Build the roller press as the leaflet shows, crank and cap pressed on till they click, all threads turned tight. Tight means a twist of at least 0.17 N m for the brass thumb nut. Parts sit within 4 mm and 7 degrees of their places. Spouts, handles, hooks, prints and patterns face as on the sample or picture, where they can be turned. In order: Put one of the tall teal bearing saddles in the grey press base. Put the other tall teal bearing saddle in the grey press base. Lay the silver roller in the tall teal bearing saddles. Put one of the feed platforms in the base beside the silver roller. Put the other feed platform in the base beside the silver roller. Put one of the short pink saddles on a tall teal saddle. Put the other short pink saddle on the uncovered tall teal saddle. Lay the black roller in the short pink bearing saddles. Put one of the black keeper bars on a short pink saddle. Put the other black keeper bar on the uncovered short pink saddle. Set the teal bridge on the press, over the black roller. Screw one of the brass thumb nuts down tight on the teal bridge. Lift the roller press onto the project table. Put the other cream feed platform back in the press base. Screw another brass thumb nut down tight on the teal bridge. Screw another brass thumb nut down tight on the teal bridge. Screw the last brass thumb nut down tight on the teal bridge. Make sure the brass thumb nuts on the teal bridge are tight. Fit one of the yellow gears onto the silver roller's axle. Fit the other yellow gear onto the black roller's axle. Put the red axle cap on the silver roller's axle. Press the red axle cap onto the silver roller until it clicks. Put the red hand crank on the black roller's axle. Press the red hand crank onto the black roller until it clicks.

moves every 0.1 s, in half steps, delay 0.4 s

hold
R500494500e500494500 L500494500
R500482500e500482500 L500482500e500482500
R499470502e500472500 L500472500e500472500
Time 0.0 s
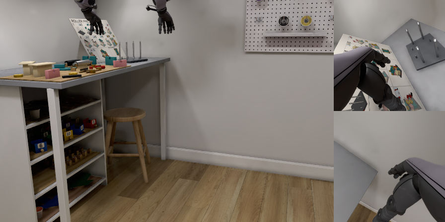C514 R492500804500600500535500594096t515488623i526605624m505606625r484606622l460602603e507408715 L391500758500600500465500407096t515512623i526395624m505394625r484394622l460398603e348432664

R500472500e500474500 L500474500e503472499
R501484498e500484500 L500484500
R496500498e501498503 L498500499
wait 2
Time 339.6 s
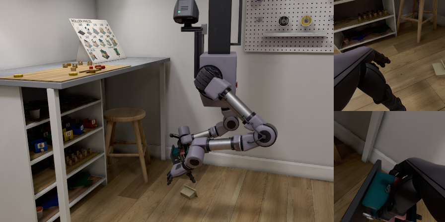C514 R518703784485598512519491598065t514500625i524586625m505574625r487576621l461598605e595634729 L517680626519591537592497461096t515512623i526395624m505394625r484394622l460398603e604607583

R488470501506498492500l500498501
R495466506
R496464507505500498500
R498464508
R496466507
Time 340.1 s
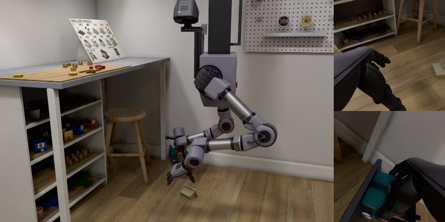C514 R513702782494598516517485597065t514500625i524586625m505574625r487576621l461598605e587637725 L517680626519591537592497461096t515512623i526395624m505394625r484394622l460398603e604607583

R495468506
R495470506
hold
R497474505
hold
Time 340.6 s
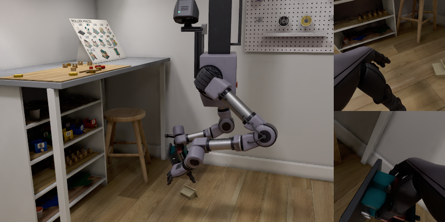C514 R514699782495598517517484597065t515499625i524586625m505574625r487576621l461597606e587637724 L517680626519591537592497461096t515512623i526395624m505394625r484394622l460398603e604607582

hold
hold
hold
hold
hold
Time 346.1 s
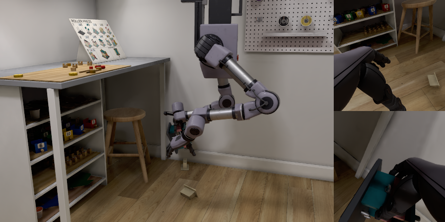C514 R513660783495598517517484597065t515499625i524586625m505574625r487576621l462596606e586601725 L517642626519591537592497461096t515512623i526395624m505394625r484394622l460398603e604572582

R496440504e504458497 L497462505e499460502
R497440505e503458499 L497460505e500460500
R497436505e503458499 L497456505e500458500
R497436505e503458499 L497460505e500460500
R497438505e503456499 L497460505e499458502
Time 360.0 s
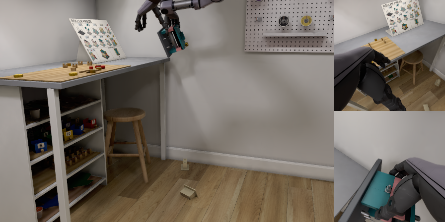C514 R502497791498598517531484594066t515499625i524586625m505574625r487576621l462596606e568449723 L483492635524591534585497448096t515512623i526395624m505394625r484394622l460398603e563420579

B505501496
B504501498
B502500499
hold
B501500499
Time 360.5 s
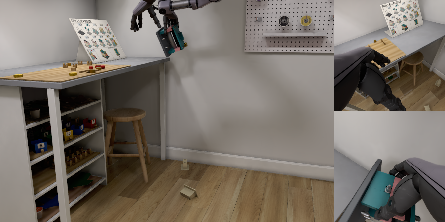C514 R500497792498598517533484593066t515499625i524586625m505574625r487576621l462596606e565449723 L478492637525591534584497446096t515512623i526395624m505394625r484394622l460398603e557420580

B502501498
B503501497
B505501497
B506501496
B507501495
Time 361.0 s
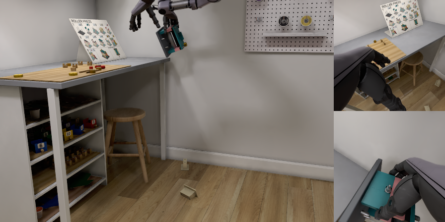C514 R500497793498598517533484593066t515499625i524586625m505574625r487576621l462596606e564449723 L477492637525591534584497446096t515512623i526395624m505394625r484394622l460398603e555420580

B508501494
B509502493
B509502493
B510502493
B510502492
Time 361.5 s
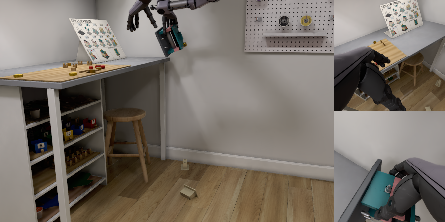C514 R499497794498598517535484592066t515499625i524586625m505574625r487576621l462596606e562449723 L474492638525591533583497445096t515512623i526395624m505394625r484394622l460398603e551420580

B510502492
B510502492
B510502493
B510502493
B509502493
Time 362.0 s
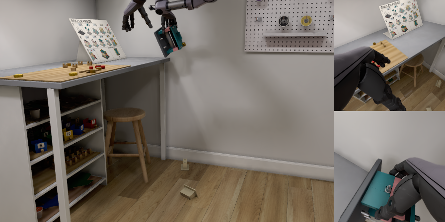C514 R497497796499598518537484591066t515499625i524586625m505574625r487576621l462596606e559449723 L468492641526591533582497442096t515512623i526395624m505394625r484394622l460398603e544420580

B508501494
B507501495
B506501495
B505501496
B504501497
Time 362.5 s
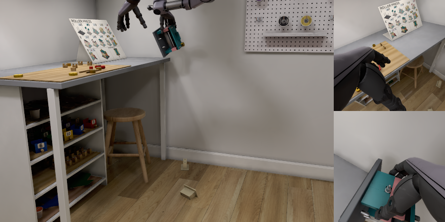C514 R495497797499598518540484590066t515499625i524586625m505574625r487576621l462596606e555449723 L462492644527591532580497440096t515512623i526395624m505394625r484394622l460398603e536420581

hold
hold
B501500499
B503501498
B505501497
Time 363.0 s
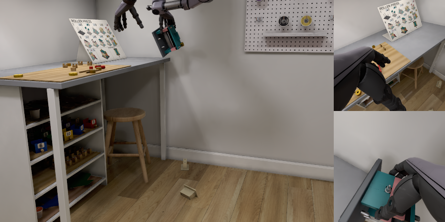C514 R494497798500598518541484590066t515499625i524586625m505574625r487576621l462596606e553449723 L458492645528591531579497439096t515512623i526395624m505394625r484394622l460398603e531420581

B507501495
B508501494
B509502493
B509502493
B510502493
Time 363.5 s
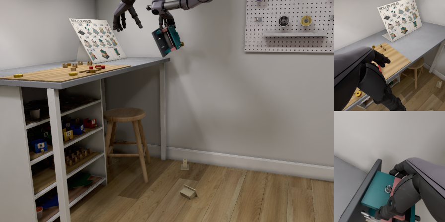C514 R494497799500598517542484590066t515499625i524586625m505574625r487576621l462596606e552449723 L457492646528591531579497438096t515512623i526395624m505394625r484394622l460398603e529420581

B510502493
B509502493
B508502494
B507501495
B505501496
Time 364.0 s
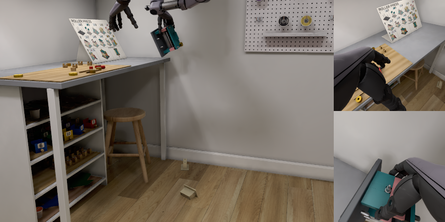C514 R492497801500598517544484588066t515499625i524586625m505574625r487576621l462596606e548449724 L451492649529591531577497436096t515512623i526395624m505394625r484394622l460398603e522420582

B504500497
hold
hold
hold
hold
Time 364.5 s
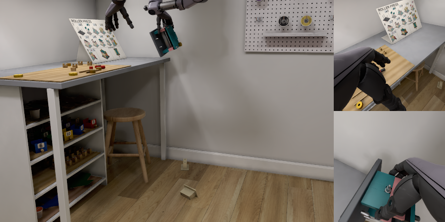C514 R491497802500598518546484587066t515499625i524586625m505574625r487576621l462596606e545449724 L447492651529591530576497435096t515512623i526395624m505394625r484394622l460398603e516420583

hold
R499480502
R495480502503498499500
R485478499502490496500
R470476497502480496500
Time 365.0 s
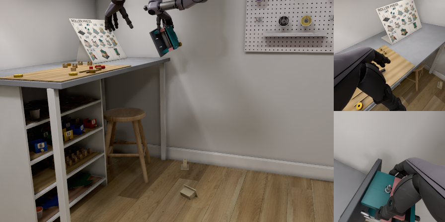C514 R491497802501598518546484587066t515499625i524586625m505574625r487576621l462596606e545449724 L446492651529591530576497435096t515512623i526395624m505394625r484394622l460398603e516420584

R457478492504472497500
R449478490503466499500
R445478489503462499500
R447478490504462497500
R451478491504462497500
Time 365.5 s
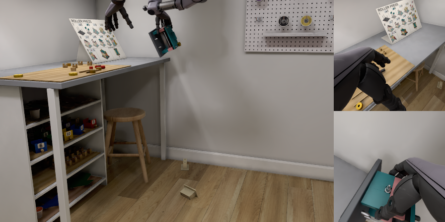C514 R488498801500599517539485591066t515499625i524586625m505574625r487576621l462596606e544449722 L446492651529591530576497435096t515512623i526395624m505394625r484394622l460398603e516420584

R451478491504462497500
R453478492503462499500
R453478492504464500500
R455478491504464500500
R457478492503464499500
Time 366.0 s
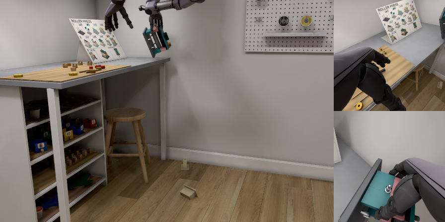C514 R474498797495599516507485599066t515499625i524586625m505574625r487576621l462596606e540449717 L446492651529591530576497435096t515512623i526395624m505394625r484394622l460398603e516420584

R459478493503462499500
R458476495504462500500
R460476496504464502500
R462476495504464502500
R462476495504462502500
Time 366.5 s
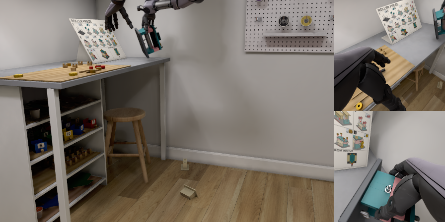C514 R462498794492599513473485595066t515499625i524586625m505574625r487576621l462596606e538449716 L446492651529591530576497435096t515512623i526395624m505394625r484394622l460398603e516420584

R464476496504462500500
R466474497504464502500
R466474497504464502500
R468476498504462502500
R470476498504462502500
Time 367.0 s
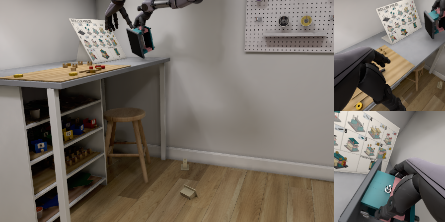C514 R453499791488599510442485580066t515499625i524586625m505574625r487576621l462596606e537450718 L447492651529591530576497435096t515512623i526395624m505394625r484394622l460398603e516420584

R471474499504464502500
R472474497504464502500l500498501
R472476497503464504500
R474476498503462504500
R475476501504462502500
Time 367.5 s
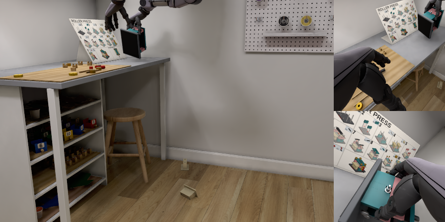C514 R445499789486599506418486556066t516499625i524586625m505574625r487576621l462596606e535451725 L447492651529591530576497435096t515512623i526395624m505394625r484394622l460398603e516420584

R477474502504464502500
R479476501501464503500
R479476501501462503500
R479476501501464503500
R479474501503464504500
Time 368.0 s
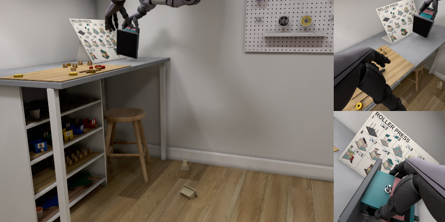C514 R438499787486599502404486525066t516499625i524586625m505574625r487576621l462596607e533451734 L447492651529591530576497435096t515512623i526395624m505394625r484394622l460398603e516420584

R483476503503464504500
R485476504500462504500
R486476502500464504500
R486476502501464503500
R487478503501464503500
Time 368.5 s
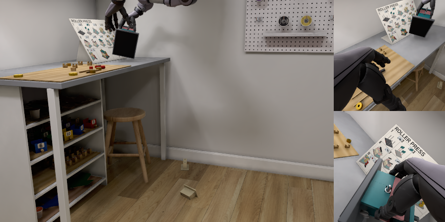C514 R434499786487599497401486491066t516499625i524586625m505574625r487576621l462595607e529451745 L447492651529591530576497435096t515512623i526395624m505394625r484394622l460398603e516420584

R488478505501464503500
R488476505501464503500
R488476505500464504500
R488476505500464504500
R493478505500464504500
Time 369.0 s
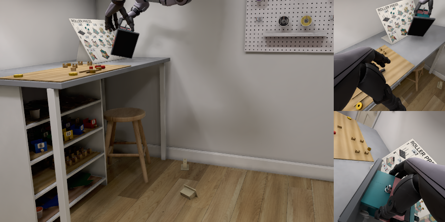C514 R431499785488599493410486458066t516499625i524586625m505574625r487576621l462595607e522449755 L447492651529591530576497435096t515512623i526395624m505394625r484394622l460398603e516420584

R493478505501468503500
R493478505501472503500
R493476505498476504500
R495476506498482504500
R496478507501488503500
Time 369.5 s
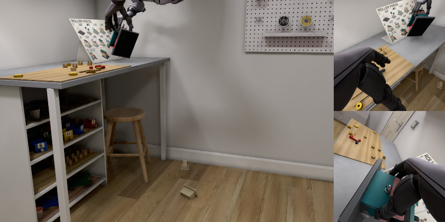C514 R430499785491599489429486431066t516499625i524586625m505574625r487576621l462595607e512446761 L447492652529591530576497435096t515512623i526395624m505394625r484394622l460398603e516420584

R496480507501492503500
hold
hold
hold
hold
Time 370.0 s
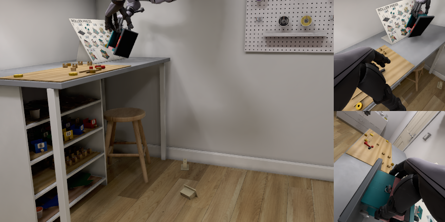C514 R429499785493599488445486418066t516499625i524586625m505574625r487576621l462595607e505444763 L447492652529591530576497435096t515512623i526395624m505394625r484394622l460398603e516420584

R497480505
R497484505
R497488505
R495490506
R495490506
R495490506
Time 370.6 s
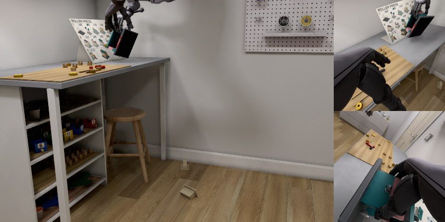C514 R429499785493599488446486417066t516499625i524586625m505574625r487576621l462595607e504443763 L447492652529591530576497435096t515512623i526395624m505394625r484394622l460398603e516420584

R494492504
R493490501502500501500
R489488495505500498500
R487488489507500499500
R487488485510500498500
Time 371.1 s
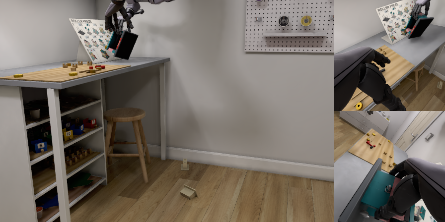C514 R429502785493599488446486417066t516499625i524586625m505574625r487576621l462595607e503443763 L447492652529591530576497435096t515512623i526395624m505394625r484394622l460398603e516420584

R487488485510500498500
R486490484510500498500
R487488487511500496500
R487488487508500497500
R488488488507500499500
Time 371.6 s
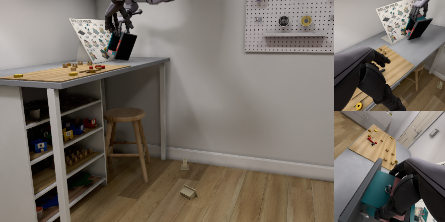C514 R428503782496600494446493416066t516499625i524586625m505574625r487576621l462595607e501444758 L447492652529591530576497435096t515512623i526395624m505394625r484394622l460398603e516420584

R491488491507500499500
R492490494504500500500
R493488496
R494486499501500503500
R496486500
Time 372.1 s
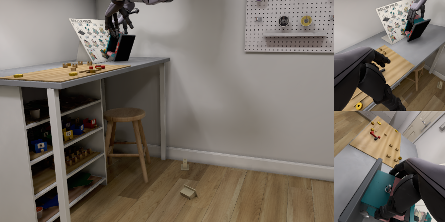C514 R425505778501600504446504416065t516499625i524586625m505574625r487576621l462595607e497446750 L447492652529591530576497435096t515512623i526395624m505394625r484394622l460398603e516420584

hold
hold
hold
R494486504 B499500500
R490486506 B497500500
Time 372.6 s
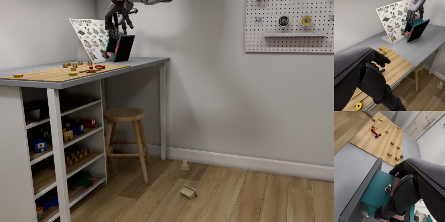C514 R424506776503600507446508416065t516500625i524586625m505574625r487576621l462596607e496446748 L447492652529591530576497435096t515512623i526395624m505394625r484394622l460398603e516420584

R488484507 B495500500
R485484508 B493500500
R481484511 B491500500
R478484514 B490500500
R477484515 B489500500
R472484515 B487500500
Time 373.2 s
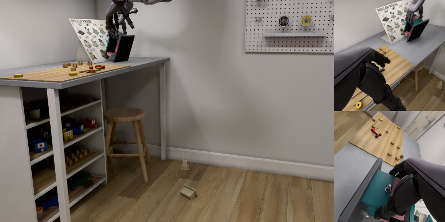C514 R424506776503600507446508416065t516500625i524586625m505574625r487576621l462596607e496445748 L448492651529591530576497435096t515512623i526395624m505394625r484394622l460398603e517420583

R471486517 B485500500
R469486518 B484500500
R469484518 B484500500
R469484518 B484500500
R469484518 B484500500
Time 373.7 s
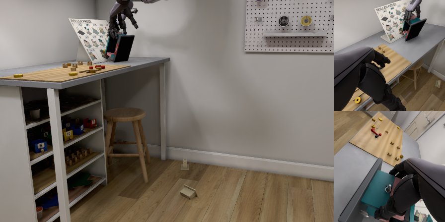C514 R424506777503600507446508416065t516500625i524586625m505574625r487576621l462596607e495443748 L453492648529591530576497435096t515512623i526395624m505394625r484394622l460398603e522420580

R466484519 B484500500
R469484518 B485500500
R469484518 B485500500
R470484516 B486500500
R472484515 B487500500
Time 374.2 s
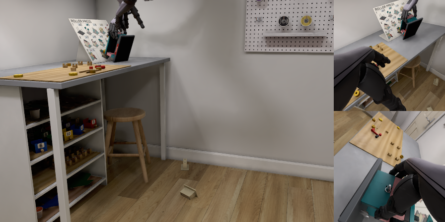C514 R424506776503600507446508416065t516500625i524586625m505574625r487576621l462596606e494437748 L461492644529591530576497435096t515512623i526395624m505394625r484394622l460398603e529420576

R475484514 B489500500
R477484515 B490500500
R480484514 B492500500
R483484512 B494500500
R485484508 B496500500
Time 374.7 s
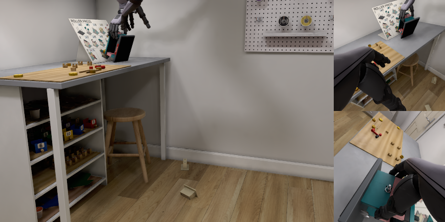C514 R424506776503600507446508416065t516500625i524586625m505574625r487576621l462596606e492429749 L468492640529591530576497435096t515512623i526395624m505394625r484394622l460398603e536420573

hold
hold
hold
hold
hold
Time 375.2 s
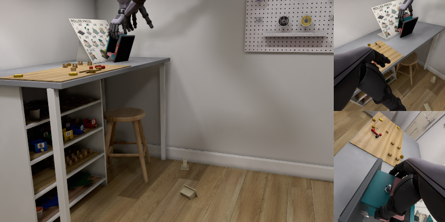C514 R425506776503600507446508416065t516500625i524586625m505574625r487576621l462596606e490422750 L471492639529591530576497435096t515512623i526395624m505394625r484394622l460398603e540420571

R496482503499500502500
Re506512496 L496506503
Re515530492 L496512503e500512500
R493482505e518542491 L498518504e501520498
Re518548491 L499522502e501524498
Re515546492 L498526504e500528500
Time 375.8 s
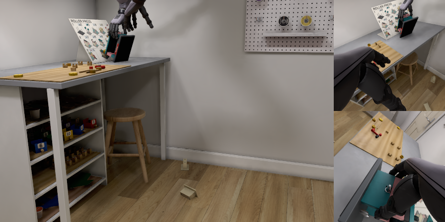C514 R425506776503600508446508416065t516500625i524586625m505574625r487576621l462596607e490423750 L471492639529591530576497435096t515512623i526395624m505394625r484394622l460398603e540420571

Re514550494 L496532503e500534500
Re513552495 L496536503e500538500
Re512552495 L496540503e500540500
Re511550496 L498542504e500542500
Re507548499 L498540504e500540500
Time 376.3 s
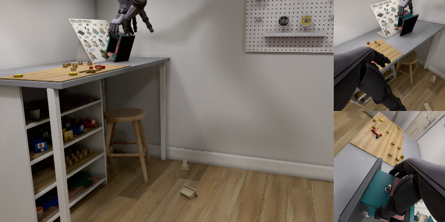C514 R425506776503600508446508416065t516500625i524586625m505574625r487576621l462596606e493432748 L471498639529591530576497435096t515512623i526395624m505394625r484394622l460398603e540425571

Re505546498 L496542503e500542500
Re504544500 L496542503e500542500
Re504542502 L496540503e500540500
Re501540503 L498536504e500538500
Re501540503 L498534504e501538498
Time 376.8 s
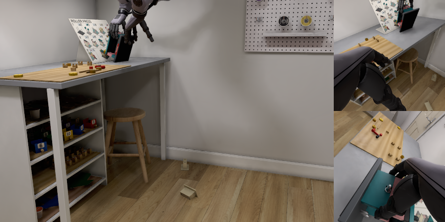C514 R425506776503600508446508416065t516500625i524586625m505574625r487576621l462596606e496445747 L471509639530591530576497435096t515512623i526395624m505394625r484394622l460398603e540436571

Re498534504 L498530504e501532498
Re498524504 L496522503e501526498
Re498516504 L496518503e500518500
R496484504 L496514503e500514500
hold
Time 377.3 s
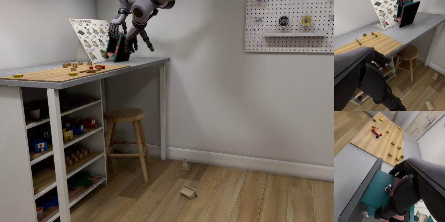C514 R425506776504600508446508416065t516500625i524586625m505574625r487576621l462596606e496456747 L471519639529591530576497435096t515512623i526395624m505394625r484394622l460398603e540446571

hold
hold
hold
hold
R497486501499500506500
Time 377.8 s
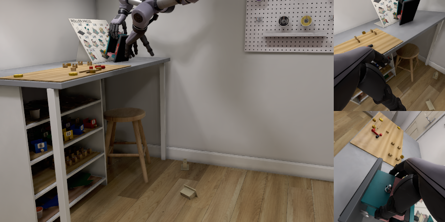C514 R425506776503600508446508416065t516500625i524586625m505574625r487576621l462596607e496461747 L471524639529591530576497435096t515512623i526395624m505394625r484394622l460398603e540451570

R500488500
R503490499501500507500
R505492498502500510500
R509492495502500510500
R512494493503500513500
R515494492505500513500
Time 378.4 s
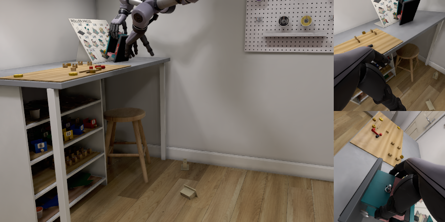C514 R425506776502600508446508416065t516500625i524586625m505574625r487576621l462596606e497461747 L471524639529591530576497435096t515512623i526395624m505394625r484394622l460398603e540451571

R519496489505500516500
R519496489505500516500
R521498490505500516500 L499500502
R519498489505500516500
R521498490505500516500
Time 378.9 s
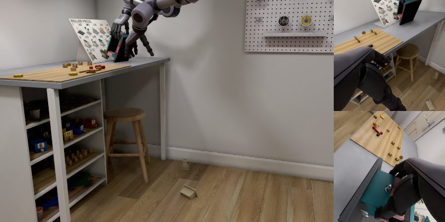C514 R428506774493599513445508417065t516500625i524586625m505574625r487576621l462596606e504467743 L470524639529591530576497435096t515512623i526395624m505394625r484394622l460398603e540451571

R519498489505500516500
R518506491505500516500
R516506490505500516500
R518506491505500513500
R516502490505500513500
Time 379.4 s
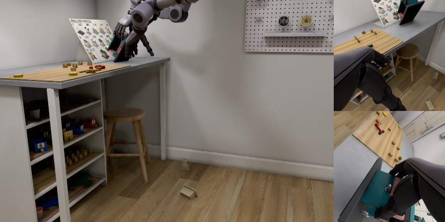C514 R434508771480596520444506417065t516500625i524586625m505574625r487576621l462596606e515475737 L470524639529591530576497435096t515512623i526395624m505394625r484394622l460398603e540451571

R512500493504500511500
R510498494503500508500
R507496495503500508500
R506496496501500507500
R504494497
